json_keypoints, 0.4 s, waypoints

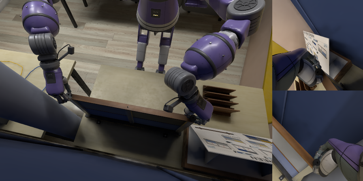R 607 -296 1067, 0 0 -100, 97 23 0, 16, tips 15 32 123, 24 63 124, 5 64 124, -10 40 63. L 612 227 1066, -1 0 -100, -27 -96 0, 18, tips 16 -31 124, 24 -64 125, 6 -63 125, -10 -40 63. Base. Camera 799 63 1657, -40 -12 -91, -20 98 -4
{"right": {"points": [606.7, -295.6, 1187.4, 589.1, -299.8, 1067.3, 624.3, -291.3, 1067.4], "thumb": [14.8, 32.3, 123.2], "index": [23.5, 63.1, 124.5], "middle": [5.4, 63.9, 124.5], "ring": [-10.0, 40.1, 63.3]}, "left": {"points": [612.4, 226.9, 1186.3, 606.7, 208.7, 1066.3, 616.7, 245.1, 1066.3], "thumb": [15.9, -30.7, 123.6], "index": [23.6, -63.9, 125.0], "middle": [6.3, -62.9, 124.6], "ring": [-9.8, -40.4, 63.2]}, "base": [0.0, 0.0, 0.000]}

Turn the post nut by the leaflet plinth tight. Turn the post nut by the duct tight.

{"right": {"points": [607.0, -294.8, 1188.2, 597.2, -290.2, 1068.3, 616.4, -299.3, 1068.2], "thumb": [17.7, 54.0, 115.0], "index": [21.6, 52.8, 121.0], "middle": [5.5, 51.7, 119.6], "ring": [-10.0, 40.7, 58.6]}, "left": {"points": [611.5, 227.8, 1186.6, 601.0, 222.2, 1066.7, 620.0, 232.2, 1066.5], "thumb": [17.2, -52.1, 115.4], "index": [21.8, -53.4, 121.4], "middle": [5.3, -52.4, 120.2], "ring": [-9.8, -40.9, 58.5]}, "base": [0.2, -0.4, 0.000]}
